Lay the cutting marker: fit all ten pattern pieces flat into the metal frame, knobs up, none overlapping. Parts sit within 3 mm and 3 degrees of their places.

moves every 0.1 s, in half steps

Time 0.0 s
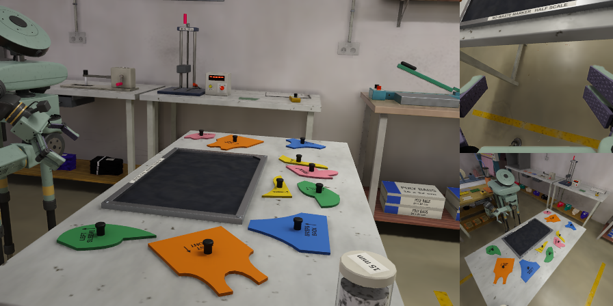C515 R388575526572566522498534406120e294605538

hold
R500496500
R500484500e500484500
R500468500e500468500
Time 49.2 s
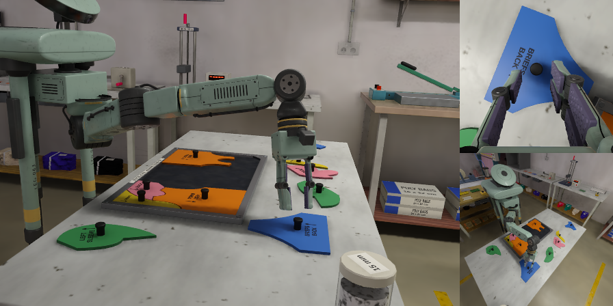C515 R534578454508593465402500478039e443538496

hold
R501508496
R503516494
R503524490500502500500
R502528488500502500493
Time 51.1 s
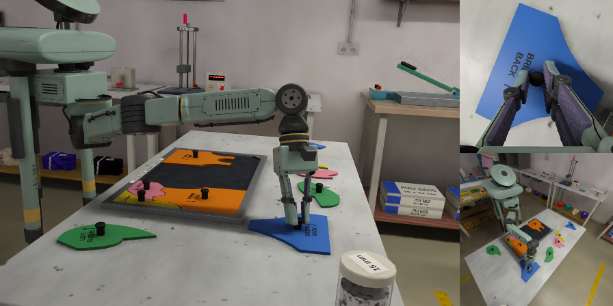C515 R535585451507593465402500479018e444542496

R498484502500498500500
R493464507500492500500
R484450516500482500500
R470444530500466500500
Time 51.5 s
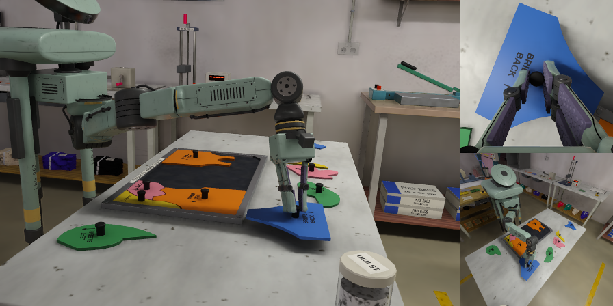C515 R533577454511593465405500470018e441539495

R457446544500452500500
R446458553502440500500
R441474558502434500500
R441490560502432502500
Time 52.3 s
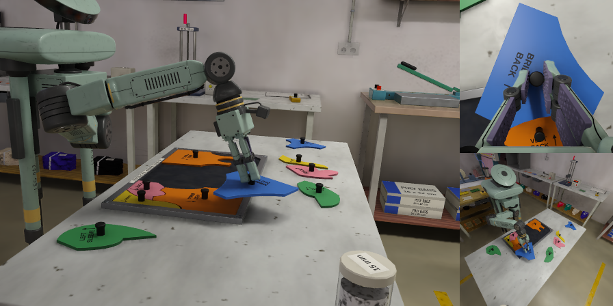C515 R510569477533593486463500407018e403538480

R441500560500432500500
R441502560500430500500
R441500562502428502500
R443500562502430502500
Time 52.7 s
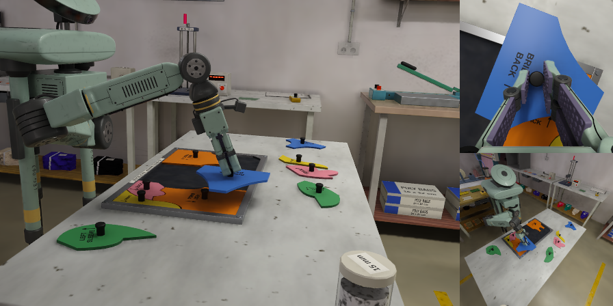C515 R497569491536593506518499402018e392545477

R443500562500432502500
R441500562500430502500
R441500562502428502500
R441500562502428502500
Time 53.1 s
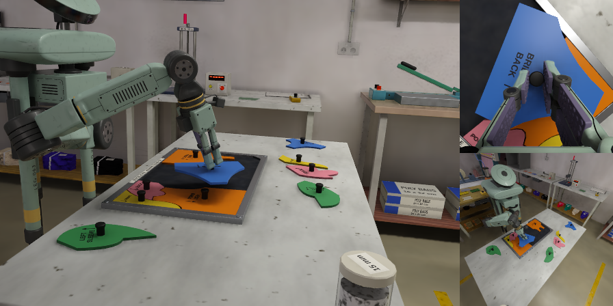C515 R484570504528593522563499422018e388552475

R443500562502430502500
R444500564502430500500e492506499
R442500564502430500500e486482504
R441502562500430502500e489472505
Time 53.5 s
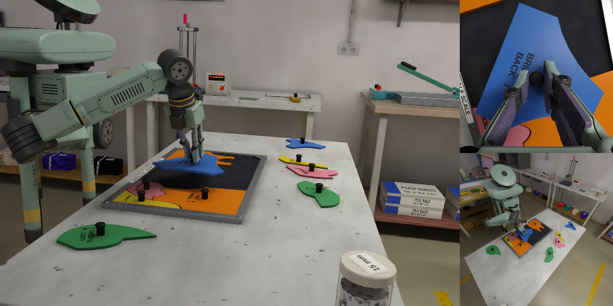C515 R472570517514593533593499462018e386553475

R443508562500430502500e493474505
R447522561502432502500e498494500
R451532555502440502500e506504499
R461538543502450502500e500500500
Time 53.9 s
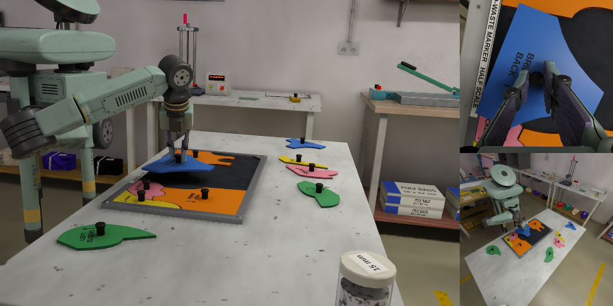C515 R461575529497594535600500508018e385551476

R472538532500464500500e502504500
R484528518500480500500e502510498
R495516507e502510498
R500506500e502504500
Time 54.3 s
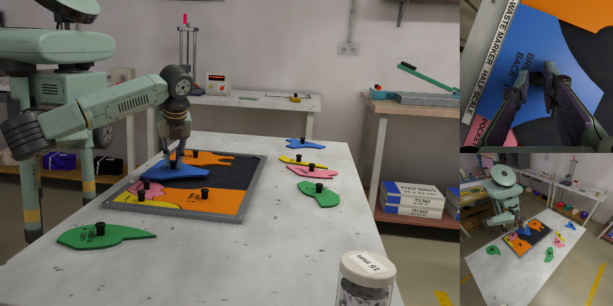C515 R459580533493593535598500520018e386552475

Re500500500
hold
hold
R498500500
R498502502
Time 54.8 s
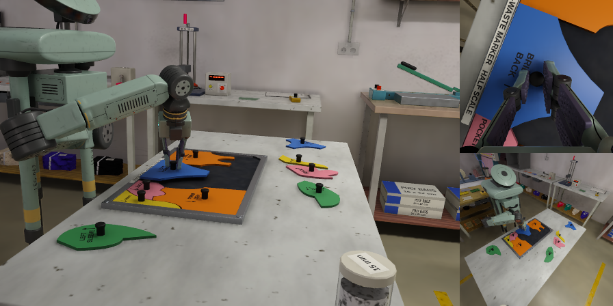C515 R459580533493594535598500520018e385552475

R498504502
R500508500
R500508500
R498508500
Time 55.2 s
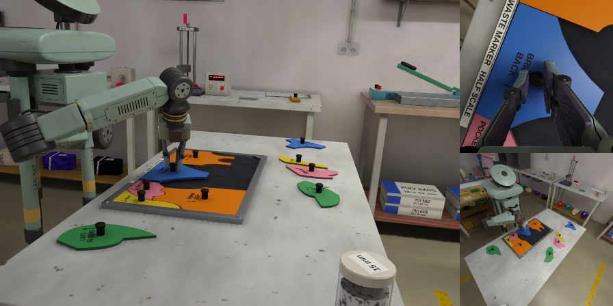C515 R459582533493593535598500520018e385553475

R496506501
hold
hold
R500500498
hold
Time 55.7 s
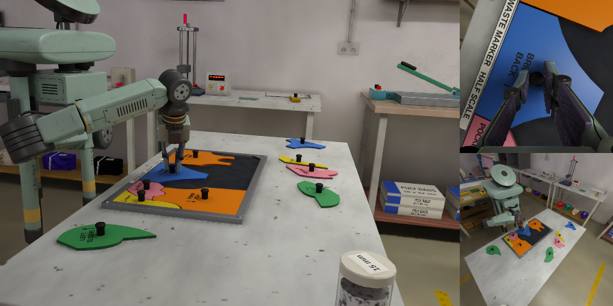C515 R458583533493593535598500520018e385554475

hold
R500500500500500500510
hold
hold
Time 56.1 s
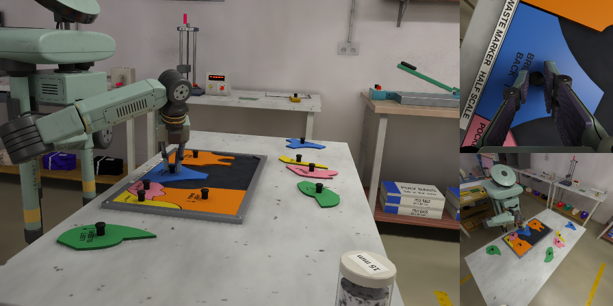C515 R458583533493593535598500520022e384554475

hold
R500500500500500500511
R500494500
R500484502
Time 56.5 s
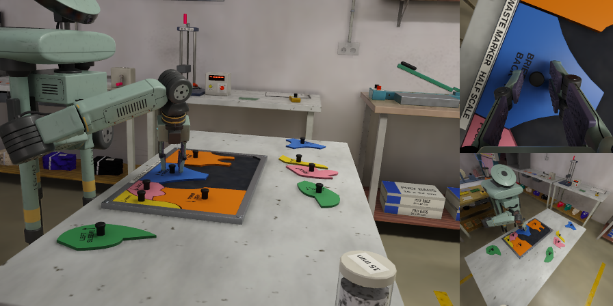C515 R458583533493593535598500520039e384554475

R502468502
R511456505
R530456512500502500500
R551460524500504500500
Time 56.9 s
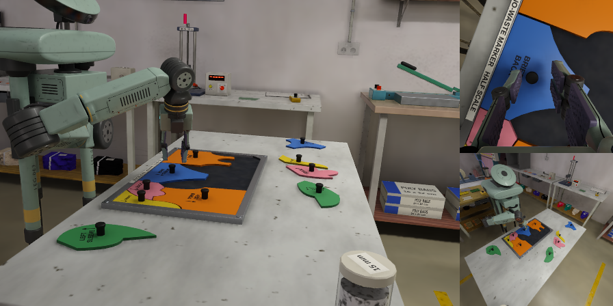C515 R461575534493593535598500520039e389549476

R575476533500506502500e576460512
R592490539500506500500e587462517
R602498543500508500500
R603500545500508498500
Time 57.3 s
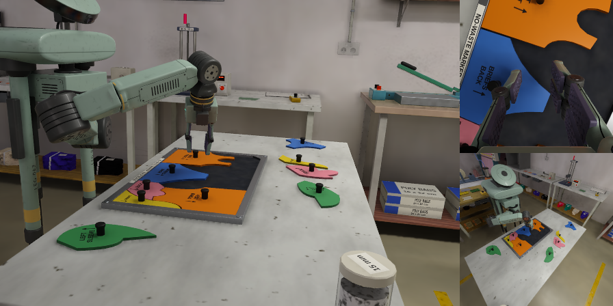C515 R479571542494593535599501516039e407541479

R605500547500508498500
R607502547500508498500
R605502545500510498500
R605502545500510498500
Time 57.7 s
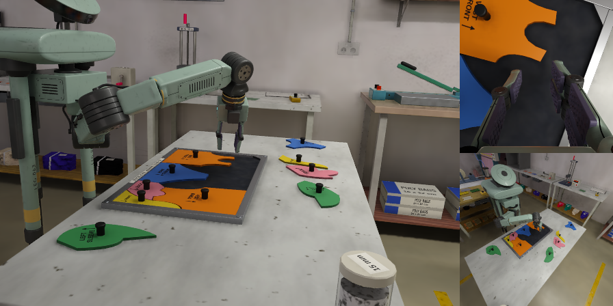C515 R501571551496593535600501510039e427538487

R605500545498508498500
R605502545498508498500
R607500545499508496500
R605502545499508496500
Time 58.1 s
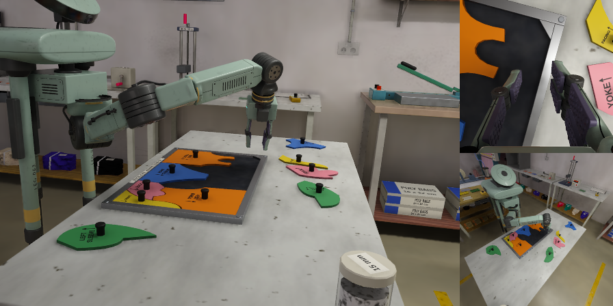C515 R523571561498594535600501504039e446537500

R604502543500508498500
R602504543500510498500
R602510543500510498500
R596518540498508498500
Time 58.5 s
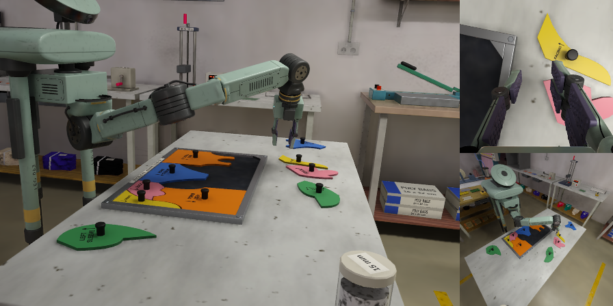C515 R542571569499594535600501499039e463538518

R577526532498506498500
R555530523
R530524510
R514516502500502498500
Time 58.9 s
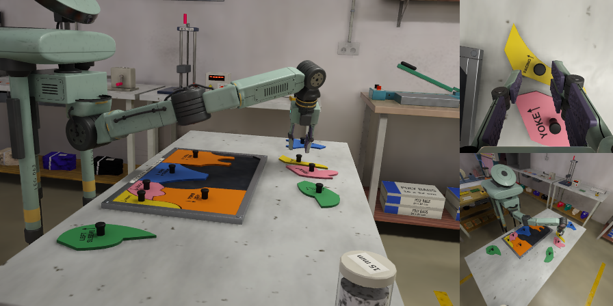C515 R556577575500594534600501496039e471542532

R504508499
hold
hold
hold
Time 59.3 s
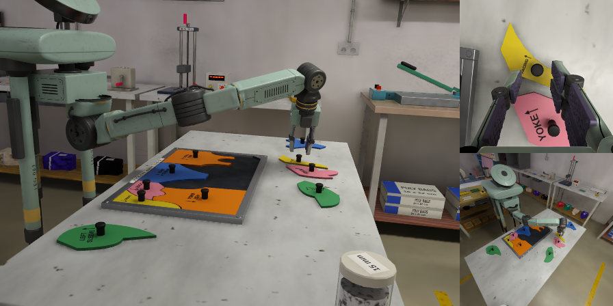C515 R557578575501594534600500495039e471542531

R502506502
R503514506
R503524510
R502530512500500500493
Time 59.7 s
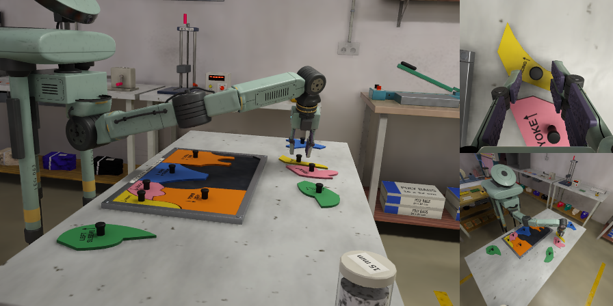C515 R557580576501594534600500495039e472543531

R501528510
R501520506
R501510504
hold
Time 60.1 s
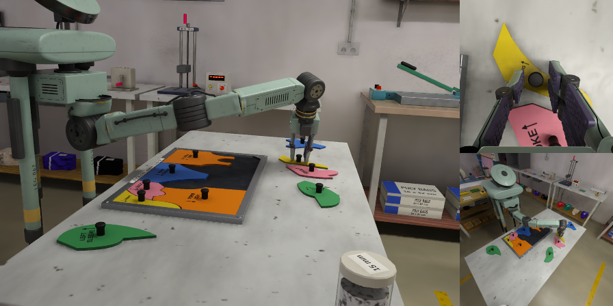C515 R558585578501594534600500495032e472545531

hold
R500500500500500500483
hold
hold
hold
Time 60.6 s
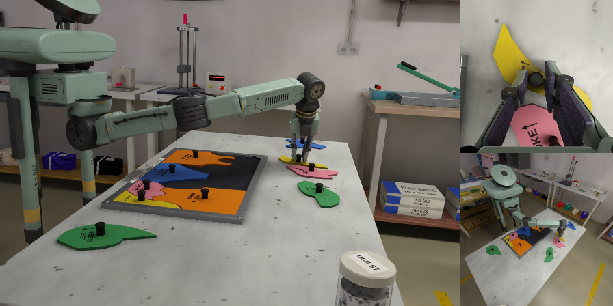C515 R558585578501594534600500495022e472546531

hold
hold
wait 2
R500492500
R498484500500502500500
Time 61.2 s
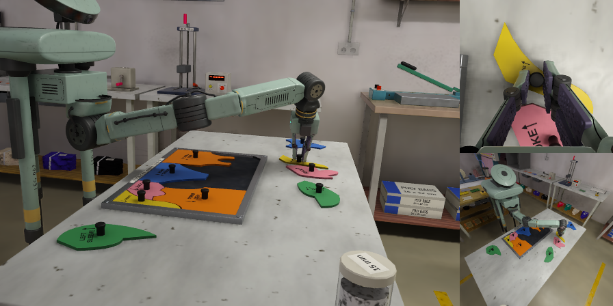C515 R558585578501594534600500495018e472545531

R494466501500510500500
R488452500500520500500
R480446501500534500500e470458468
R470452504500548500500e458450453
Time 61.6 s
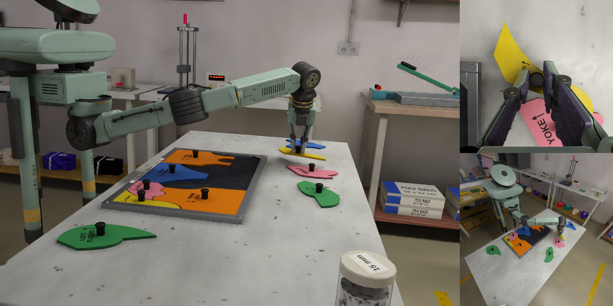C515 R556577578505594534599500485018e469540527

R462466503500560500500e450462440
R458484503500566500500e458488439
R458496503500568500500e469510446
R458498503502570500500e476510457
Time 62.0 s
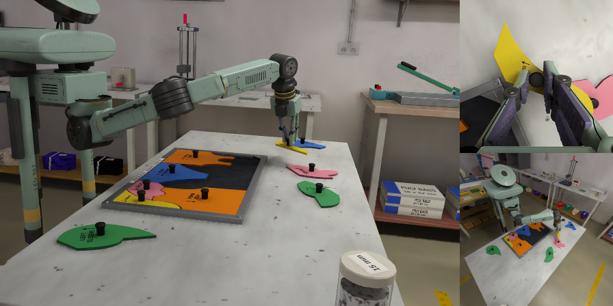C515 R547571579521594526580499439018e460535515

R458498503502572502500e480506468
R458498503502572502500e485504478
R458500505500572502500e491498489
R460502505500570500500e496496499
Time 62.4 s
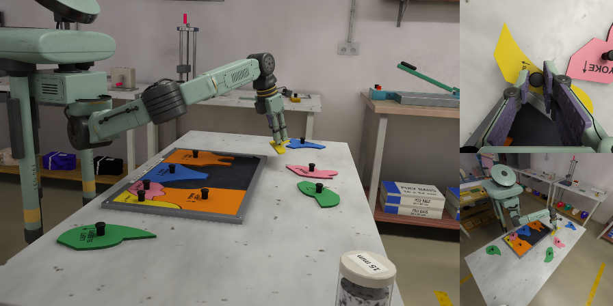C515 R538571580532594513539500408018e456536510

R460500505500570500500e501494504
R460500503500570502500e502486512
R460498505500568502500e510492517
R460500505500568500500e513492521
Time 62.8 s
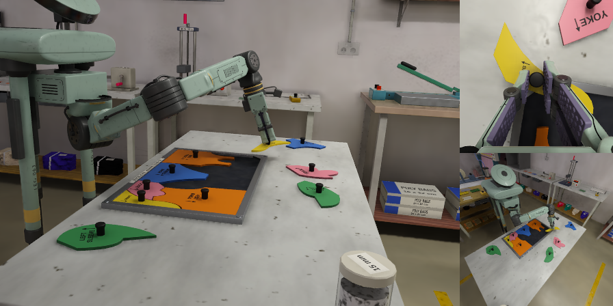C515 R529571580534594496489500401018e457534512

R460500505500570500500
R460500503500572502500
R458498505500572502500
R460500505500568500500
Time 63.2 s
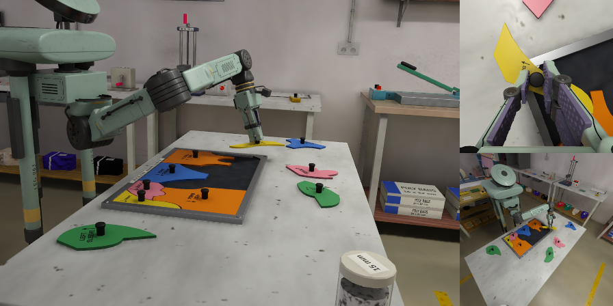C515 R521571581528594480442500419018e458529517

R462502505500568500500
R462506503500570500500
R462516505500568500500
R466528502500562500500
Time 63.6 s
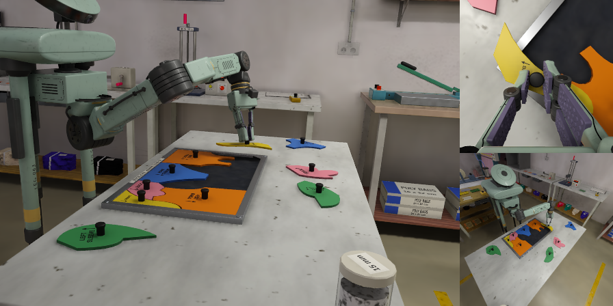C515 R513573582515594469410500457018e459524523

R474534503500548502500
R480536501500534502500e510514503
R488528502500520500500
R496516501502508500500
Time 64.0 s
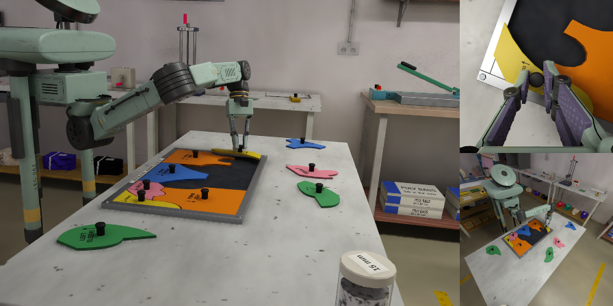C515 R508580583506594466402500482018e461526525

R498506500
hold
R500500500
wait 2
R502502502498500500500
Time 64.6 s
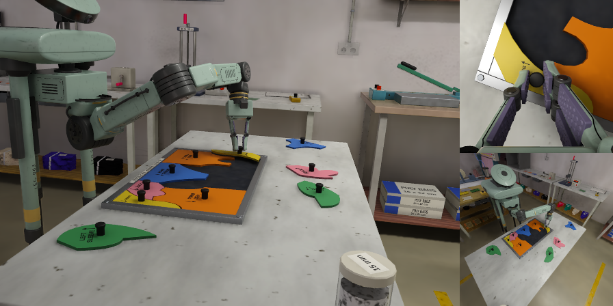C515 R508581583506594467401500483018e461526524

R502502504498502500500
R502504502
R500508500
R500510500
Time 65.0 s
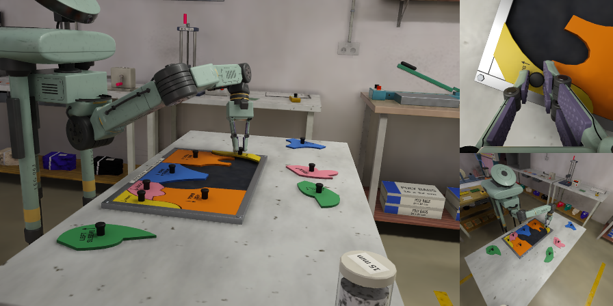C515 R509581583505594466401500484018e461526525

R502508502
R502506502
R500504500
R500504500
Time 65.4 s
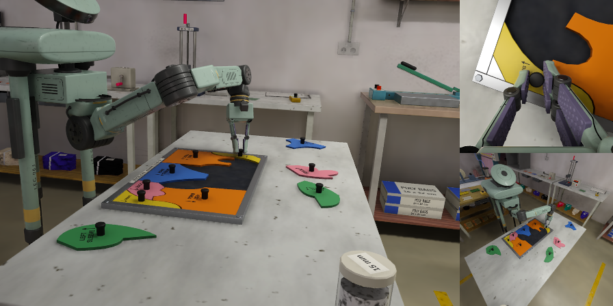C515 R509583583505594466401500484018e462527525

hold
hold
R502500500500500500510
hold
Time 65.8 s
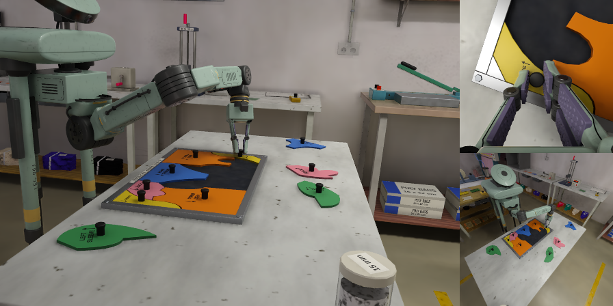C515 R509583583505594466401500484020e462527525

hold
hold
R498500500500500500511
R498494500
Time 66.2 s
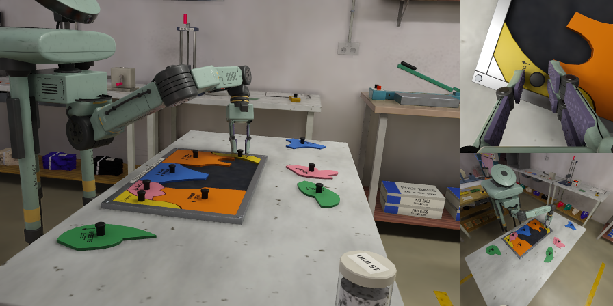C515 R509583583505594466401500484035e462527525

R500484500
R504468499500498500500
R509458495500496500500
R528458484500492500500
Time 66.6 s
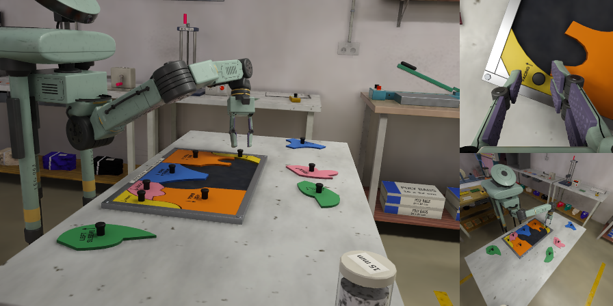C515 R510577583506594466402500483039e461525526

R549466474500486500500
R570482463500478500500
R587492455500472500500
R598500449502468500500
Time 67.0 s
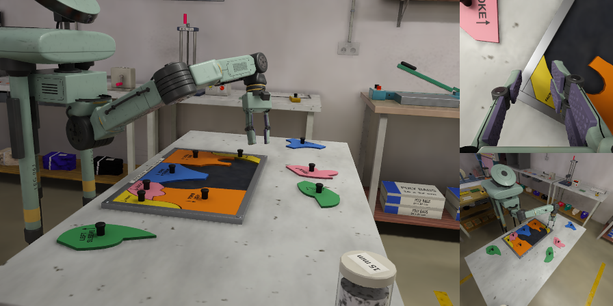C515 R526573574511594468406499466039e461526525

R600500449502468500500
R600500447500468498500
R600502449500468498500
R597506451500468498500
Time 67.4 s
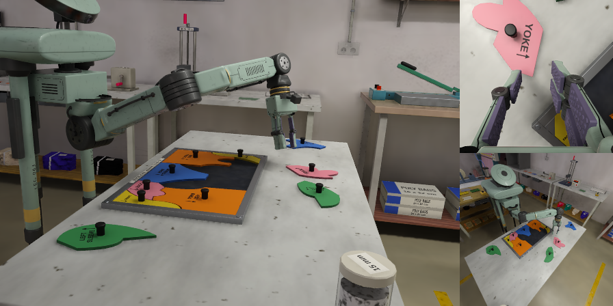C515 R544573565516595472415499448039e464530527

R591512452500470498500
R570520465500478498500
R551522475500484498500
R529518488500490498500
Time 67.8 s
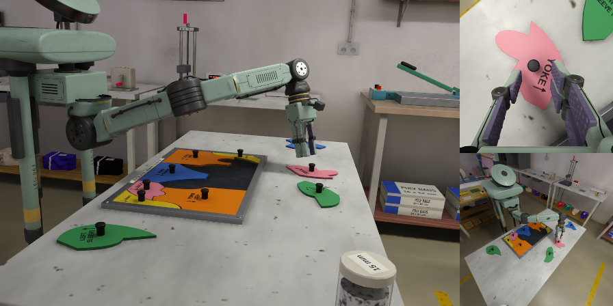C515 R560577556521595475425499434039e468535530

R513512494
R504506499
hold
hold
hold
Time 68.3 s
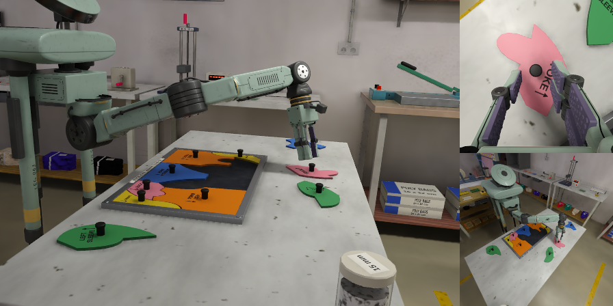C515 R561578556521595475426499433039e469536530

R502506500
R504514498
R507524495
R507530493500500500493
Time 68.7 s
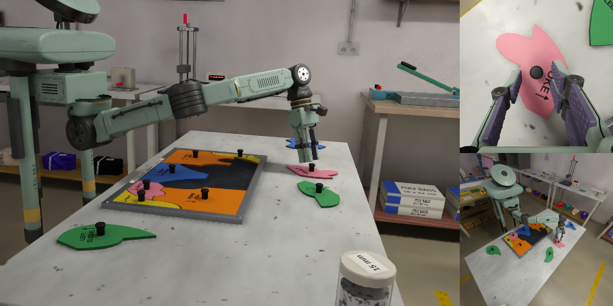C515 R562580555522595475426500433039e469538530

R507528493
R505520493
R504510498
hold
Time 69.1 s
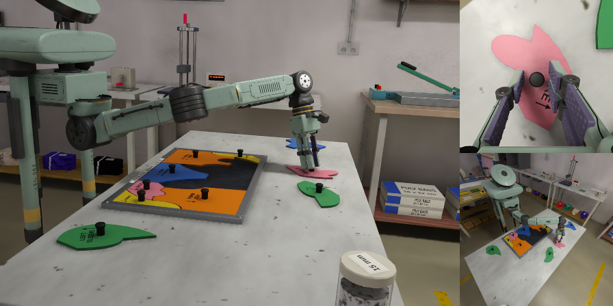C515 R563585554521595475426500433032e470540529

R500500500
R500500500500500500483
hold
R500500500
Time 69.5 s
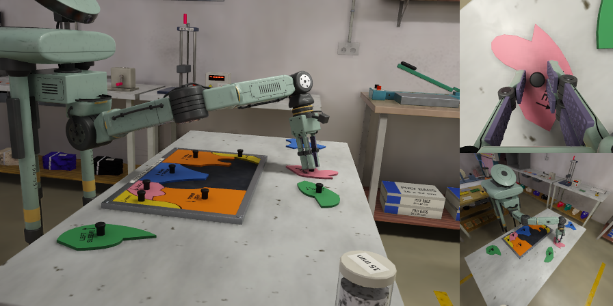C515 R563585554522594475426500433024e470540529

hold
hold
hold
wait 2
R498492500
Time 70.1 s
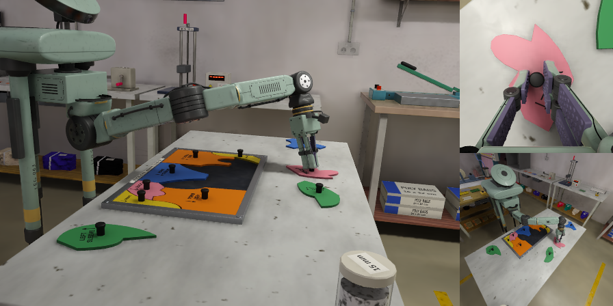C515 R563585554521594475426499433018e470540529

R498484500502498500500
R494466501502492498500
R486454502500482498500
R474446503500466500500
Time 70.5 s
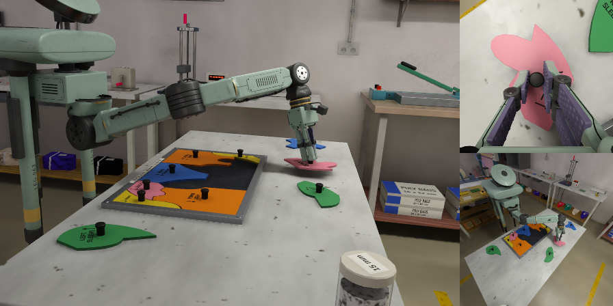C515 R561577554525594478432500426018e468537527

R464450505500452502500
R456464504500440500500e460492439
R452482506500434500500
R450494506500432500500
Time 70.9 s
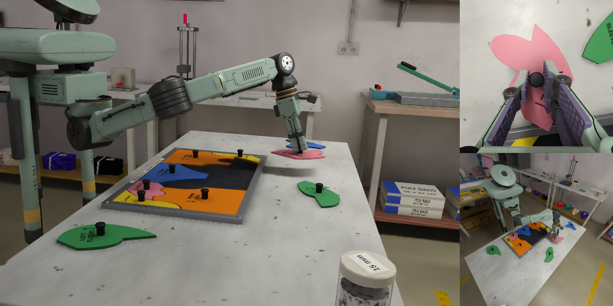C515 R552571555532594490470500405018e460535516

R450498506500432502500
R450500506500432502500
R450502504500430502500
R450502506500430502500
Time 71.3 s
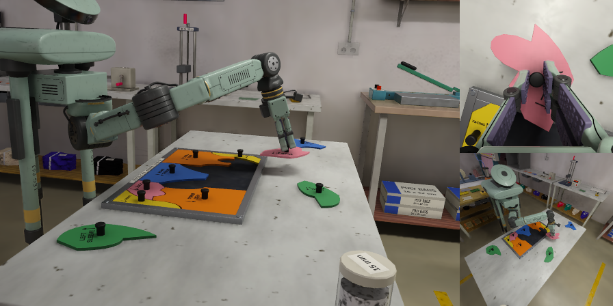C515 R541571557532594506520499402018e451538504

R450500506500430502500
R450500506500432502500
R452502506502432502500
R452502506502432502500
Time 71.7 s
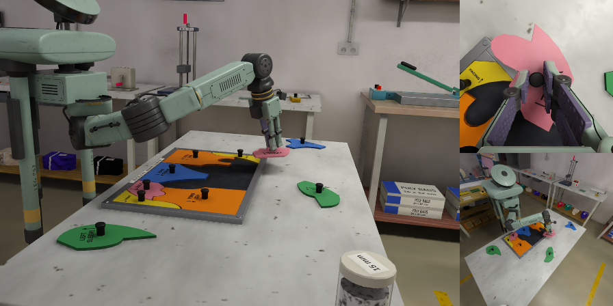C515 R530571558525594521565500424018e447545497

R452502506500432500500
R452500506500432500500
R453498508500432500500
R453500508500432502500
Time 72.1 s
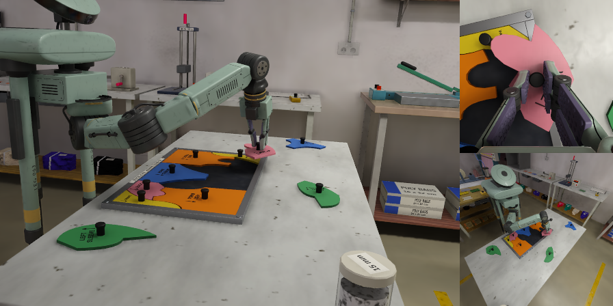C515 R520571560513594531593499464018e445551494

R453500508498432502500e502508500
R454504506498434500500e496492499
R458506505500440500500e490478497
R466518504500452502500e494492497
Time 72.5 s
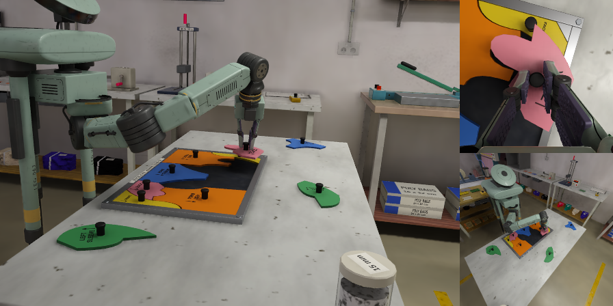C515 R511572561498594533600499509018e444550494

R476528503500466502500e498508496
R488536502500482500500e501522496
R496534501500494500500e499522494
R500526500e499514496
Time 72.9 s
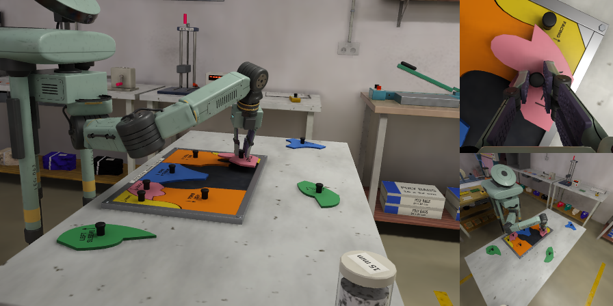C515 R509579561493595532598500521018e444553493

R500516500500500500500
hold
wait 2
R500500500
R500502500
